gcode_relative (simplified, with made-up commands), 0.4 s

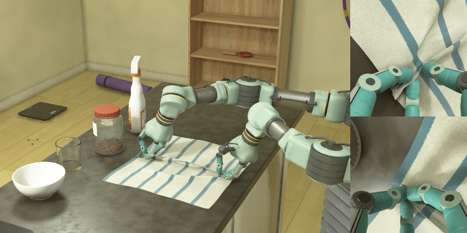R 692 -442 12, 30 -31 -90, -61 67 -43, 1, tips 0 -9 144, 7 1 142, -9 2 143. L 494 -227 11, 29 -32 -90, 61 -67 43, 15, tips 0 30 148, 8 2 144, -8 2 144. Camera 1129 1117 833, -30 -87 -39, -95 33 0

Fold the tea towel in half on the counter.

T1 G91 G1 X0.0 Y0.0 Z0.0 A0.0 B0.0 C0.0 S0.0
T2 G91 G1 X0.0 Y0.0 Z0.0 A0.0 B0.0 C0.0 S23.8
T2 M100 (thumb) 0.0 19.6 0.6
T2 M100 (index) -0.9 -0.1 2.3
T2 M100 (middle) 1.2 0.0 2.4
